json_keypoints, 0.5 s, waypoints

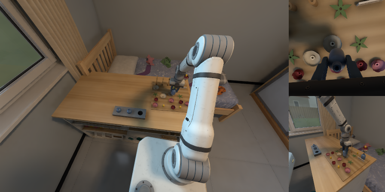R 607 4 95, 0 -1 -100, -3 -100 1, 39. Base. Camera -2 163 757, 60 11 -79, 17 -98 0
{"arm": {"points": [606.5, 4.8, 214.7, 607.9, 33.5, 94.5, 606.2, -25.5, 94.9]}, "base": [0.0, 0.0, 0.000]}

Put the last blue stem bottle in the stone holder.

{"arm": {"points": [485.9, 151.3, 234.2, 486.3, 161.2, 114.2, 485.8, 140.6, 114.3]}}
